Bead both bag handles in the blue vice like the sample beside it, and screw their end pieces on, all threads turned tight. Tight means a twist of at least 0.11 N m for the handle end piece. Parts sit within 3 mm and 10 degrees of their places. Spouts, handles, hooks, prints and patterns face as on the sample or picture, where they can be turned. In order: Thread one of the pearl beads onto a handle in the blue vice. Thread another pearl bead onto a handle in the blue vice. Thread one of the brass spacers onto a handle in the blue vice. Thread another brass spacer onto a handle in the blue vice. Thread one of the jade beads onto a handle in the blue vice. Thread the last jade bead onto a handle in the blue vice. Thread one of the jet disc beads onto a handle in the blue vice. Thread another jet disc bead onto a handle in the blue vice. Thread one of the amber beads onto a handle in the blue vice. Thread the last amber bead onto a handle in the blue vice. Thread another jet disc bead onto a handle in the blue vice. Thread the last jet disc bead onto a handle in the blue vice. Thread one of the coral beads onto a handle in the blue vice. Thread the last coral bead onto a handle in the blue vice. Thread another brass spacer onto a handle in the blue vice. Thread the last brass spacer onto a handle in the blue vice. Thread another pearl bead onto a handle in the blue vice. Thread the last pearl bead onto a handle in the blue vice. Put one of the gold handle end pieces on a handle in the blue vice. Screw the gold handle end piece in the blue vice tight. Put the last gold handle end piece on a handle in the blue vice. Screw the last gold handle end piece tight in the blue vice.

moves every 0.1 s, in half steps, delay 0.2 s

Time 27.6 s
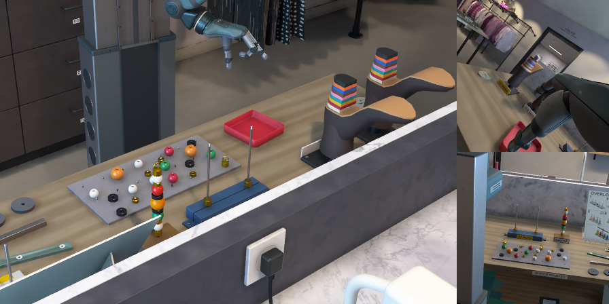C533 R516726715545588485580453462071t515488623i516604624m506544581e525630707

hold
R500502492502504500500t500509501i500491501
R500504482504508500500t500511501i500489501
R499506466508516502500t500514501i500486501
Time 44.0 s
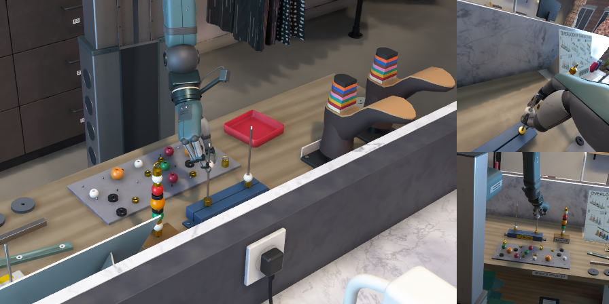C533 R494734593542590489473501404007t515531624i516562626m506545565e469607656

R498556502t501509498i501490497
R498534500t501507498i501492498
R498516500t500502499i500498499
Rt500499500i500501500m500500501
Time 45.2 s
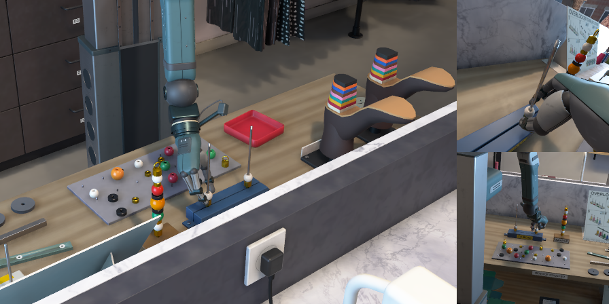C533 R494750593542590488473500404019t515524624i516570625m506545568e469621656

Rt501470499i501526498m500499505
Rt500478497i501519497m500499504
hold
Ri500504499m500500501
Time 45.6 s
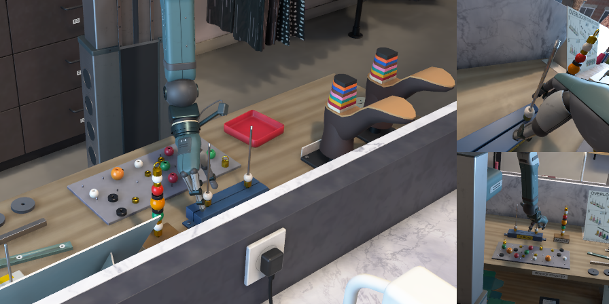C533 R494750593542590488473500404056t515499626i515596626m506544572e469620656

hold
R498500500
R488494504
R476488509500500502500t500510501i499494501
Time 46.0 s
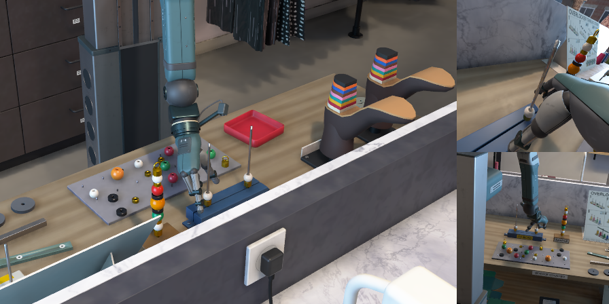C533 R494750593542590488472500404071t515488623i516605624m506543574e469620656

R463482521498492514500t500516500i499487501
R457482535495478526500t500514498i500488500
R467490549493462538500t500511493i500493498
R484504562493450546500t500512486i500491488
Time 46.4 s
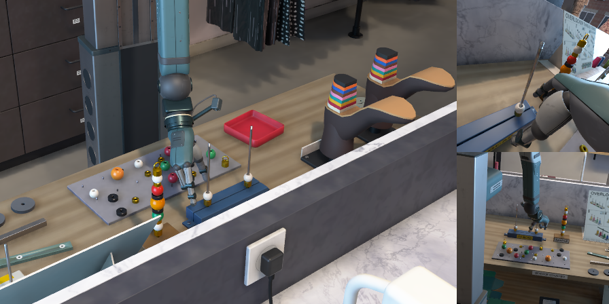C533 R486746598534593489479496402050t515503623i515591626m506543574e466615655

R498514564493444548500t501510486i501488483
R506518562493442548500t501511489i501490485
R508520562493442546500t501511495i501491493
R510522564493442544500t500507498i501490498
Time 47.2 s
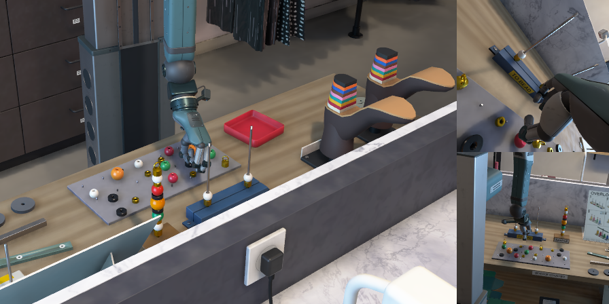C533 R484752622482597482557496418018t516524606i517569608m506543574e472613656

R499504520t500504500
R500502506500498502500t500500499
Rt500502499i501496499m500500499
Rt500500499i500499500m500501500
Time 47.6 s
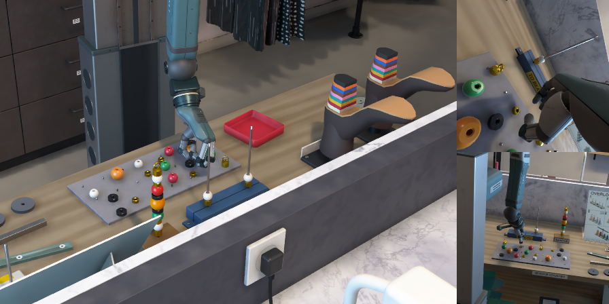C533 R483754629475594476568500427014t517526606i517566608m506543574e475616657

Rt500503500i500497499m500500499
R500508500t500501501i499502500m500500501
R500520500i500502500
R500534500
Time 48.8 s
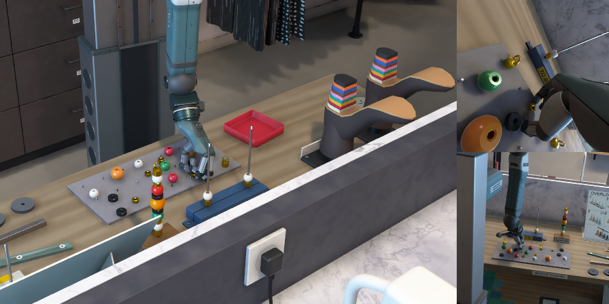C533 R483764629475594476568500426005t518532607i518561607m506543574e475625658

Rt500500498i500499498m500500498
R498502502t500503498i501497498m500500497
R498490500t500504498m500500497
R500472500t500504499i500496499m500500497
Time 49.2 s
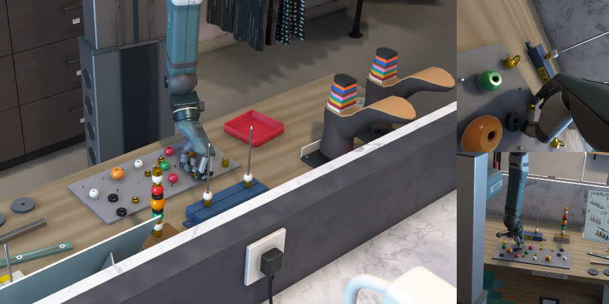C533 R483764629475594477568500426005t518532605i518560606m506543573e475625658

R500446500t500501500i500498500m500500497
R502424498m500500497
R508406494500498500500m500500497
R516396490t500501500i501497499m500500497
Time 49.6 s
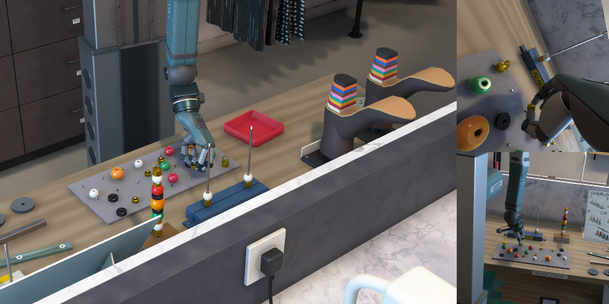C533 R483754629475594476568500427004t518533606i518560608m506544569e475615657

R526396485502496500500t500502499i501496498
R537402479502492500500t500503499m500501498
R549408473500490500500i500495498m500501498
R559416468500490500500i500496498m500501498
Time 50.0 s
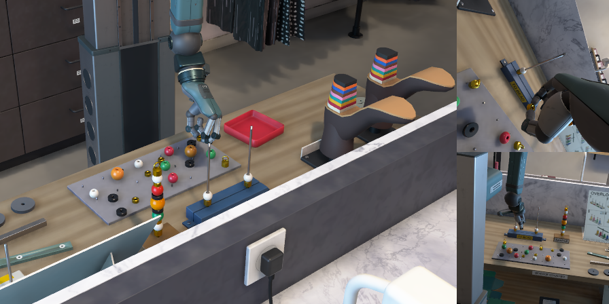C533 R489732626476594476570500429004t518533606i519559607m506544566e477593660

R571428460500488500500t500501499i500498499
R579440456500488500500m500500501
R579460458500488500500
R575478462500490500500m500499502
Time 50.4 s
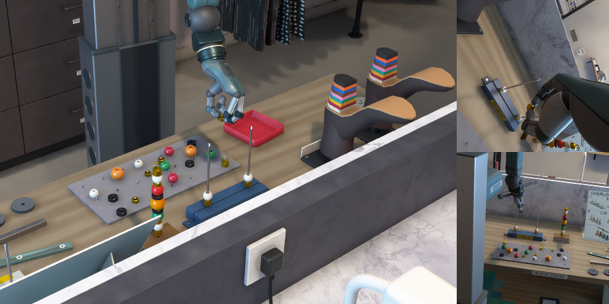C533 R503716618478594474576500435004t518533606i518560608m506545564e482580666

R557494472500492500500
R536502483
R516502492
R506500498
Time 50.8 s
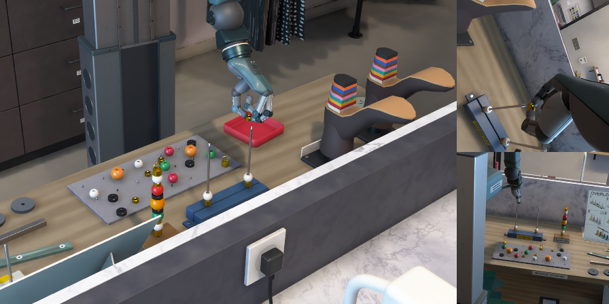C533 R515714612479594473580500440004t518533606i518560608m506544566e486581668

hold
hold
R500506500500500500500
R498514500
R498518500
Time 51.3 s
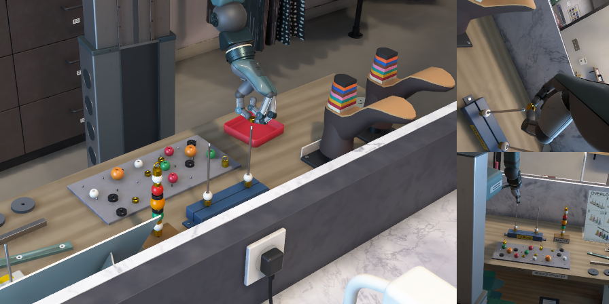C533 R516714611479594473580500440004t518533606i518560608m506544566e487581668

R498522500
R500522500502504498500
R500522500506508496500t499500500m500500501
R500518500508512492500
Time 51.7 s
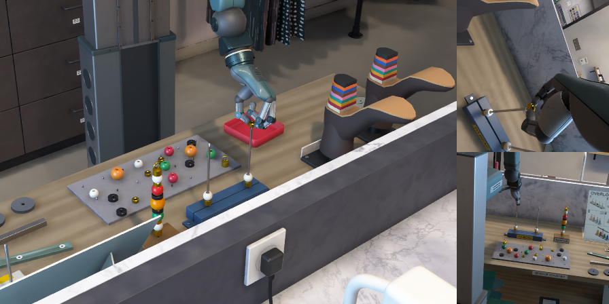C533 R516718611479594473580500440004t518533606i518560608m506544566e487585667

R500514500510518490500
R498510500512520488500
R498508500512522488500
R498508500512524486500t501502499i501496498
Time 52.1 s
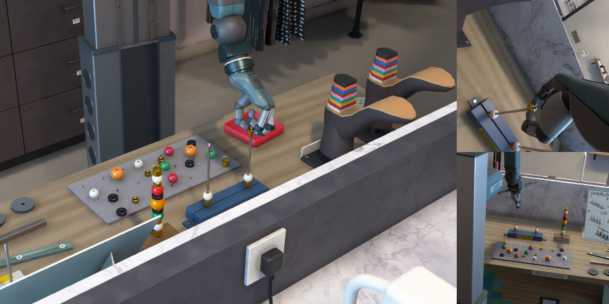C533 R516722612483597482573500431004t517532606i518559607m506544567e487588666

R498508500512526484500
R498508500510526484500
R498508500510528484500
R498508500510530482500
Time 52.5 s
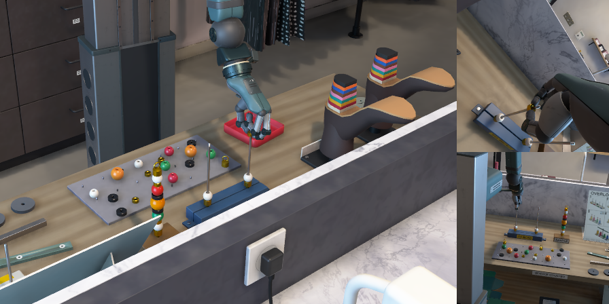C533 R516724612491599493559500419004t518533606i518559607m506544567e486589665

R498508500511530480500
R498510502509530480500
R498510502507530480500
R498510502507530478500
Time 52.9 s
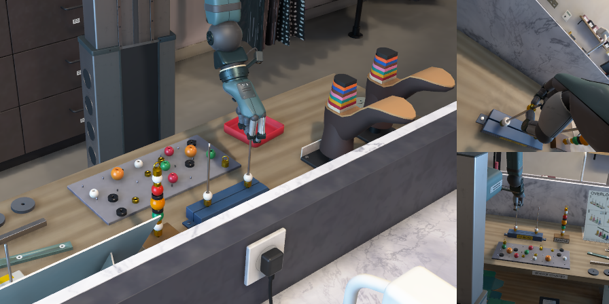C533 R516725612504600502540500408004t518533606i519559607m506544567e485591664

R498510502507530478500t500502499m500500499
R496512502505530478500t500503499i501495498
R496514502503528478500m500501498
R498516502501524480500t500504498i501494497m500501498
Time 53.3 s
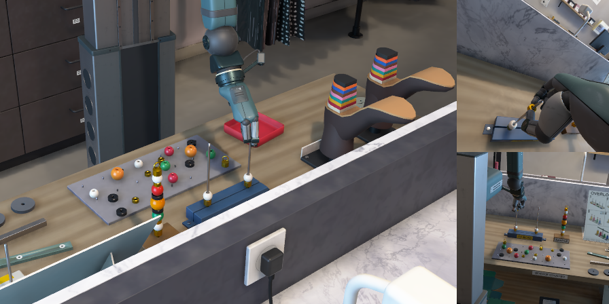C533 R517727613520598504519500402004t518533606i519559607m506544566e485594663

R498520502500518484500t500505498m500501498
R498538502500510490500m500500498
R500558502500504496500i501493497
R500574502m500500499
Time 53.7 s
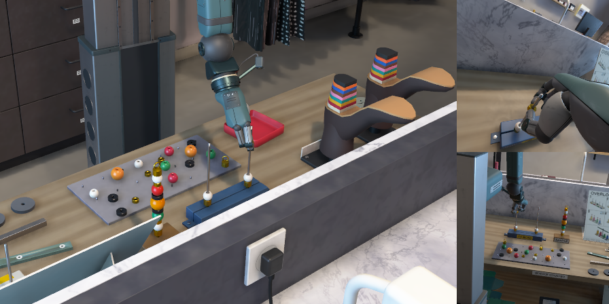C533 R517731613534594501503500400004t518533606i519559607m506545564e485599662

R500578502
R498562502
R498540502t501503499i501495497
R498520502t500501500i500498499
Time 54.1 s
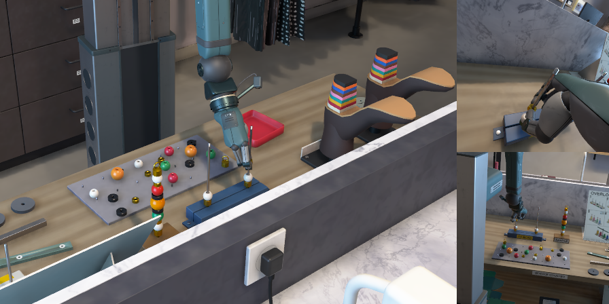C533 R517746613535594501501500400004t517533606i518559608m506545563e485614661

R500508502t500499500i500501500
Rt500497500i500503500
Rt500495500i500505500
Rt499494500i499507500m500499505
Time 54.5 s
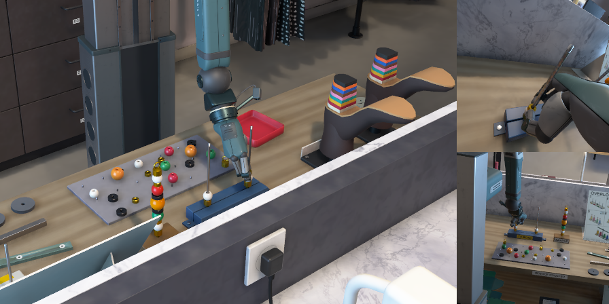C533 R517750613535594501501500400005t518533606i518560608m506545563e485616661

Rm500499506
R498500498t500498500i499502500m500500506
R488500500500502500500m500500506
R476500499500504500500m500500506
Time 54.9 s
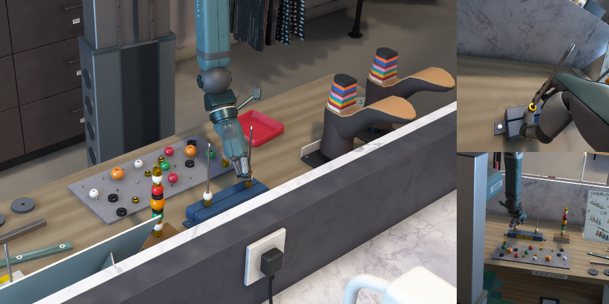C533 R517750613534594501502500400015t517526606i517568608m506544568e485617661

R454500497500508500500t500503499i500497499m500500503
R430502496500514500500t500501500i500499500m500500502
R412504492500516502500t500502499i500498499m500499500
R402504485500514506500t500500501i500500501m500500501
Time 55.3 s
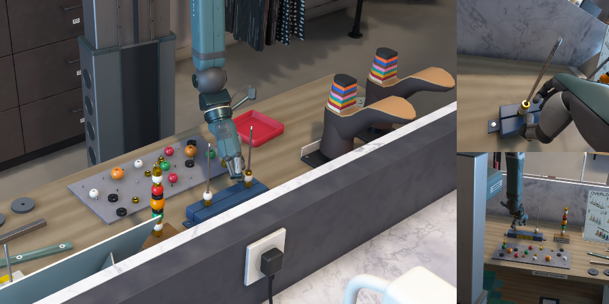C533 R510750612534594499497500400013t517527606i517566607m506544573e480616659

R398506481498504514500
R398506481495492526500i500501500
R401508479497480534500
R403508477497474538500
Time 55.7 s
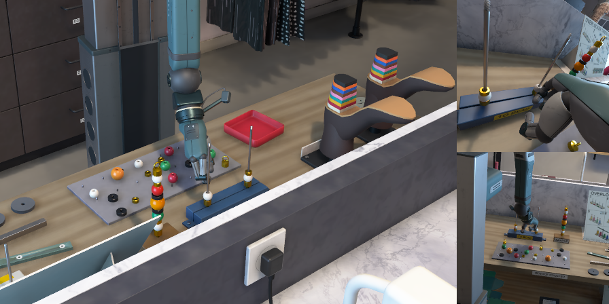C533 R492751610530595496490499401012t517528606i517566608m506544574e471616656

R403508477499472538500
R403508479501474538500
R408506481501478532500
R420506484501484524500
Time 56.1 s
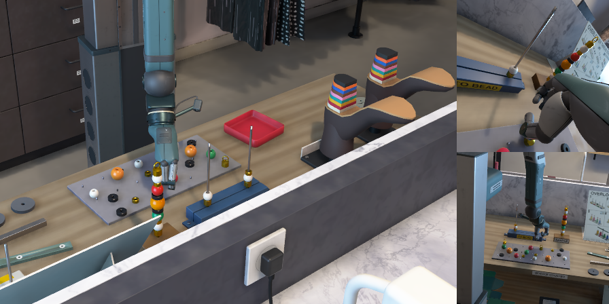C533 R471753605504600497508496400013t517528607i517566607m506544574e460616654

R442504488502492514500
R464502493500498508500
R482500498
hold
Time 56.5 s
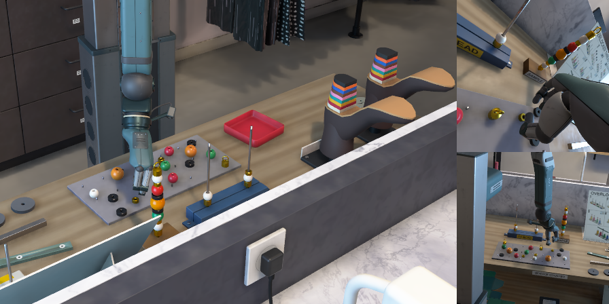C533 R453754601486599497520500402013t517528607i517566607m506544574e450617653

hold
R500500500
R500502500
R500510500
R500520500
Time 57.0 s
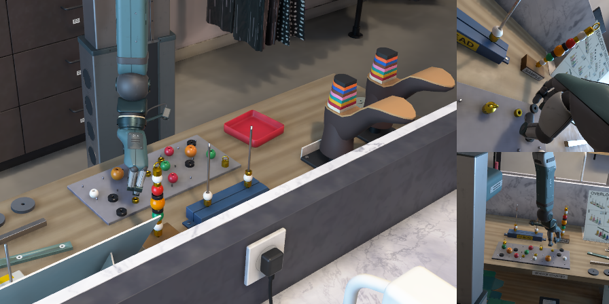C533 R452754601486599497520500402013t517528607i517566607m506544574e449617653

R502534502
R502542502
R500536500
R500524500t500505499i500495500
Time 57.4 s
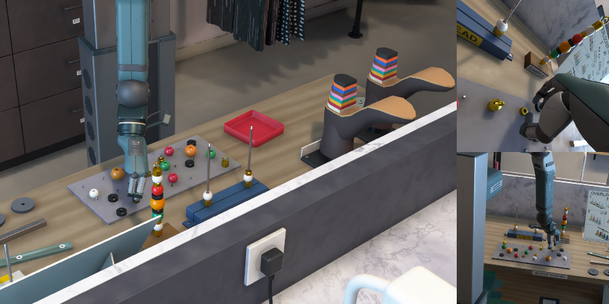C533 R452761602486599497520500402013t517528607i517567607m506544574e449623654

R500514500
Rt500504500i500495500
Ri500495500
Ri500496500
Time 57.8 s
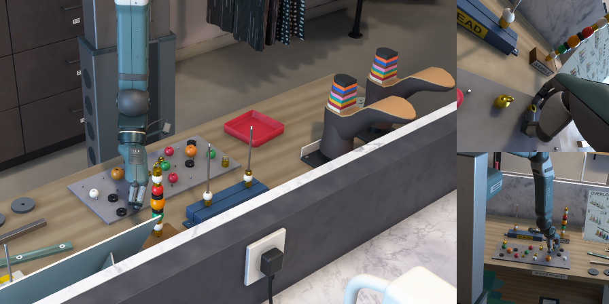C533 R452764601486599497520500402006t517532606i518562607m506544574e449627655

Rt500497500i501500500
Rt500500498i500499499m500500499
Rt501503497i501497498m500500497
R500490500t501506498i501494498
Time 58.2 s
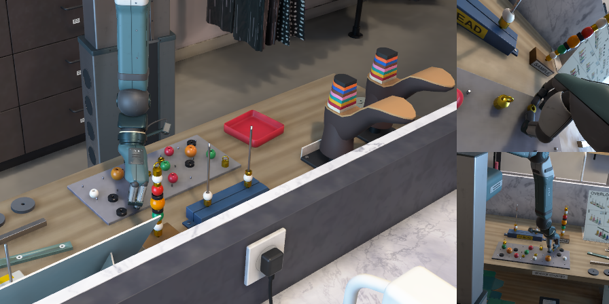C533 R452764601486599497520500402006t517531606i518560607m506544574e449627655

R502474500m500500497
R510450498500498500500m500500497
R520428495500496500500t500505499i500494498m500500497
R534414491500492500500t500505498m500500497
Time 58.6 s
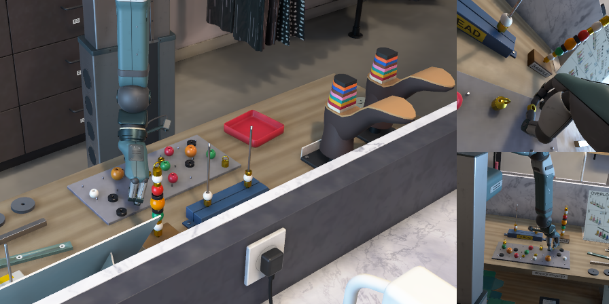C533 R453759601486599497521500402004t518533606i519559608m507544570e450621654

R546408489502490500500i501494497m500500497
R556408488502488500500
R560412486500488500500m500500497
R564416486500488500500
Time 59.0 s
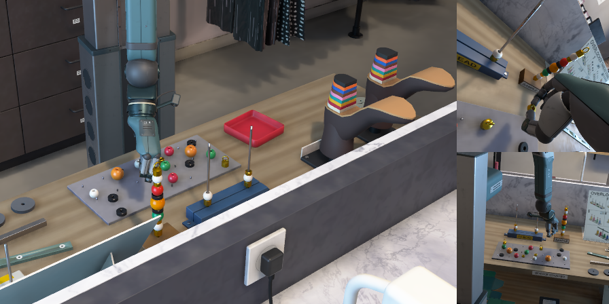C533 R462740599486599496528500404003t517533606i518559608m507544567e455603654

R570418486502486500500
R576424484502486500500m500501498
R581432482500486500500
R581446482500486500500
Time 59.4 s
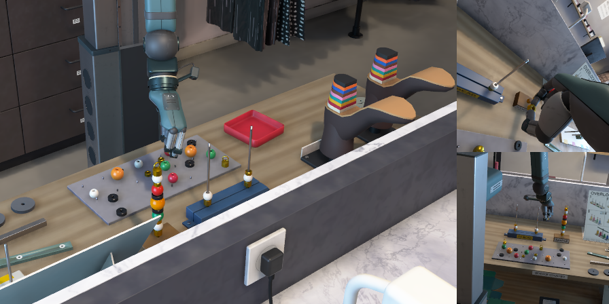C533 R476723596486599495537500407004t517533606i518559608m507544564e463589657

R574462484500488500500
R558482488500490500500
R538496493500494500500
R518500496
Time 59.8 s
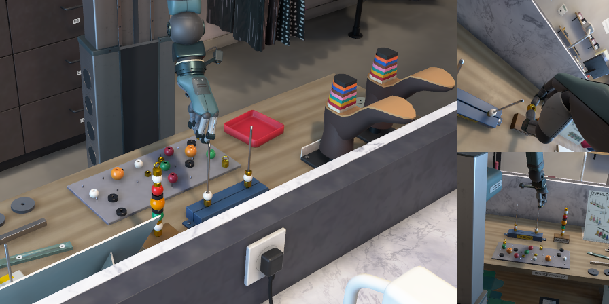C533 R491714593486599493545500411004t517533606i518559608m507545563e470584660

hold
R502500502
R502500502500500500500
hold
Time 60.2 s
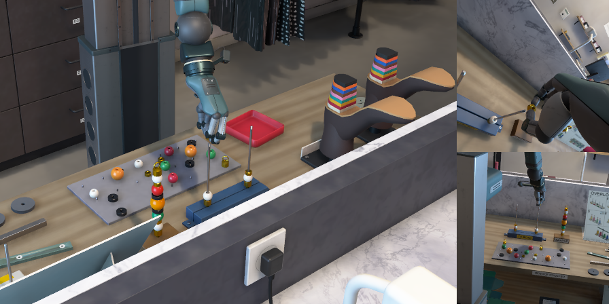C533 R493714592487599493546500411004t517533606i518559608m507545563e471584661

hold
R500508500
R500514500
R500518500
R500518498
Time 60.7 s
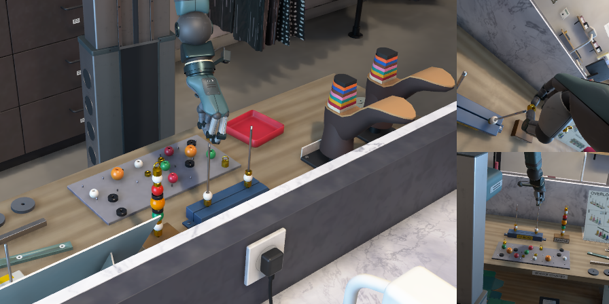C533 R493715592487599493546500411004t517533606i518559608m507545563e471585660

R500522500500504498500
R498524500502508496500
R498520498504512492500
R500516500504516488500
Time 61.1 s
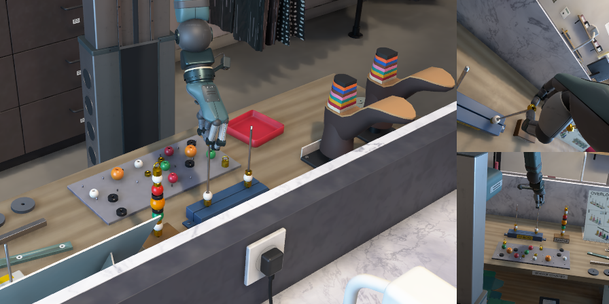C533 R493720593488599494545500411004t517533606i518559608m507545563e472590659

R500512500504520486500
R498510500504524484500
R498510500504526482500
R498512500504526482500
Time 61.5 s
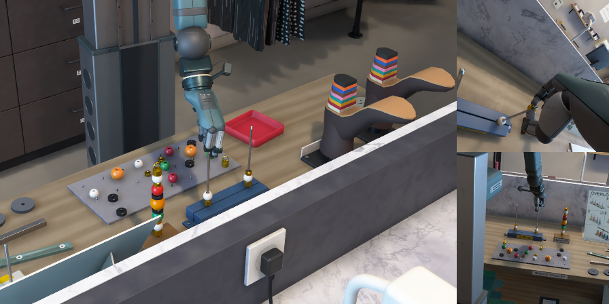C533 R493723593496600498533500406004t517533606i518559608m507545563e471592658

R498512500504526482500
R498512500505528480500
R498512502503530478500
R498512502501528478500
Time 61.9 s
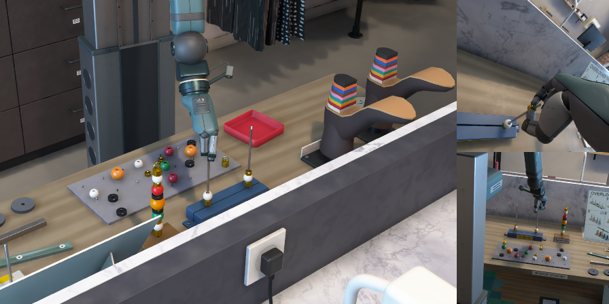C533 R494725593510600501514500401004t517533606i518559608m507545563e470595658

R498514502499528478500
R498516502499526478500
R498518502498522482500
R498526502498516486500
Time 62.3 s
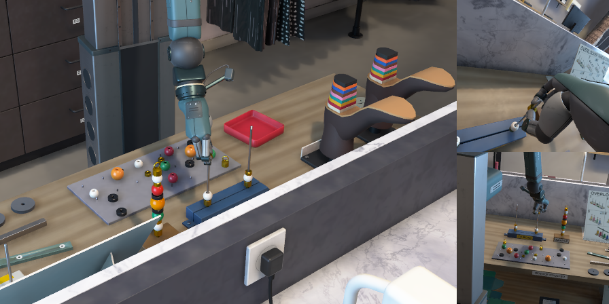C533 R494728593526596498492500400004t517533606i518559608m507545563e470598657

R498544500
R500562500498502498500
R500572500
R500574500
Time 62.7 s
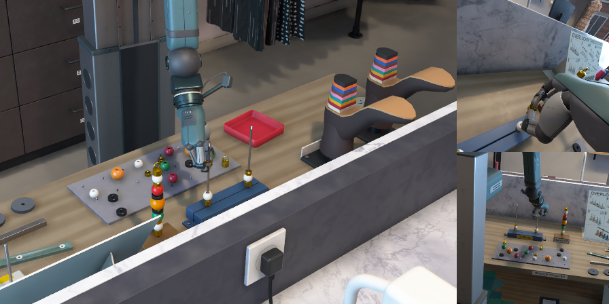C533 R494735593534594494483500401004t518533606i518559608m507545563e470607656

R500556500
R500534500500500500500t500503499i501495497
R498516500t500501500i500498499
R498508500t500499500i500501500
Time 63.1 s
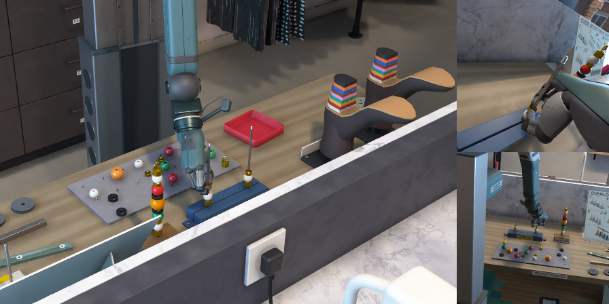C533 R494748593534594494483500401004t517533606i518559608m507545563e470619656

Rt500497500i500503500
Rt500495500i500505500
R500500500t500492500i499508500m500499505
Rt500496500i499506500m500499506
